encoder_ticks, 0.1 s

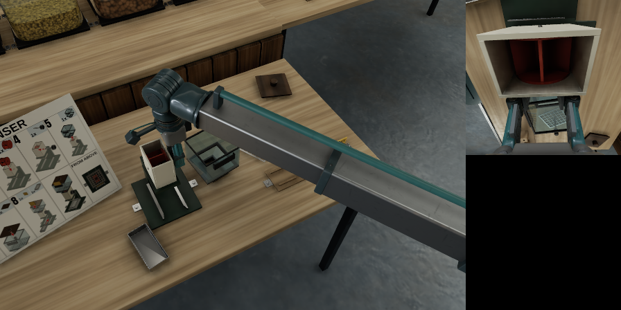R joints -32 94 260 247 0 -94 -57, 869 510 938, 0 -1 -100, 100 -2 0, 36. Torso joints 613. Base. Camera 263 692 1750, 53 -30 -79, -49 -87 1
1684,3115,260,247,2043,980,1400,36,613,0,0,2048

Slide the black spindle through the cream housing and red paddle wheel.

1680,3115,262,249,2044,980,1403,0,613,0,0,2048
